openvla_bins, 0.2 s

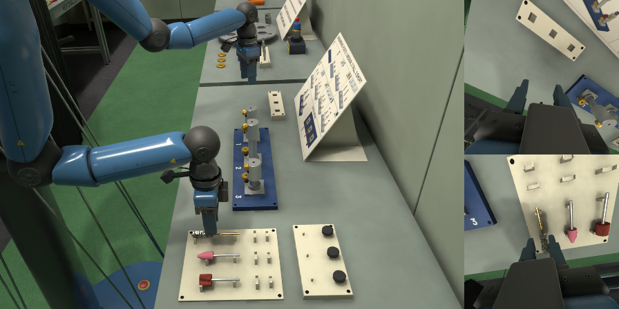R -49 161 903, 5 81 58, -3 58 -81, 29. L 59 -276 1378, 5 82 57, 37 51 -78, 52. Base. Camera 707, -5 -82 -57

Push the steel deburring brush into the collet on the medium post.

128 133 129 128 128 128 78 128 128 128 128 128 128 142 128 128 128
